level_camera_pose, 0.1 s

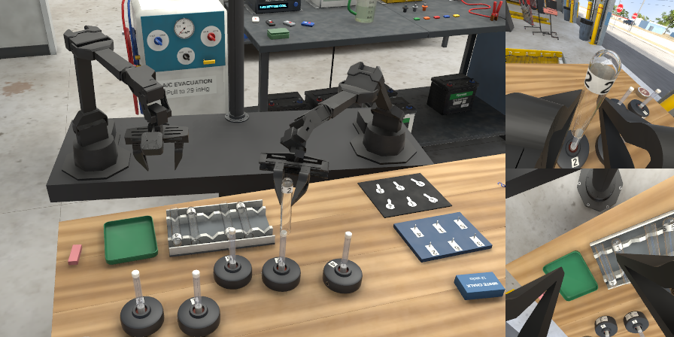R -223 700 1074, 1 100 1, 100 -1 7, 66. L 77 637 852, -21 39 -90, -97 0 22, 22. Camera 1713, 1 55 84, 100 -1 0
R444675519501600501600499507066 L519659463479539410403500522022

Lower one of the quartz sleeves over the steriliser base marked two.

L519661463479538410403500522017
